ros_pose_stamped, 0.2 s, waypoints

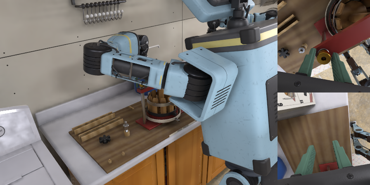R 402 -378 265, -1 1 -100, -100 -2 1, 38. L 426 150 249, 1 0 -100, -71 -71 0, 34. Base. Camera -395 777 679, 73 -54 -42, -62 -78 -8
right_pose: {position: {x: 0.4016, y: -0.3780, z: 0.2650}, orientation: {x: 0.715, y: -0.699, z: -0.005, w: 0.000}}
right_gripper: {position: 0.0377}
left_pose: {position: {x: 0.4259, y: 0.1505, z: 0.2493}, orientation: {x: -0.923, y: 0.384, z: -0.005, w: 0.001}}
left_gripper: {position: 0.0338}
base: {forward: 0.0000, left: 0.0000, turn_left: 0.000}

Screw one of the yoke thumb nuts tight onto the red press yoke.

right_pose: {position: {x: 0.4009, y: -0.3780, z: 0.2651}, orientation: {x: 0.714, y: -0.700, z: -0.004, w: 0.000}}
left_pose: {position: {x: 0.4257, y: 0.1510, z: 0.2496}, orientation: {x: -0.991, y: 0.136, z: -0.005, w: -0.001}}
base: {forward: 0.0007, left: 0.0003, turn_left: 0.000}
